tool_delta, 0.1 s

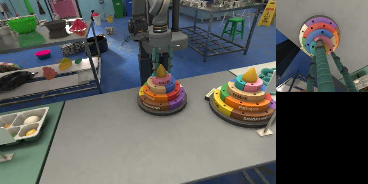R 81 388 731, 1 100 0, 24 0 -97, 73. Base. Camera 582, -6 57 82, 99 10 0

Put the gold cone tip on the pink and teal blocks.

R501500469500500500538 B500500500
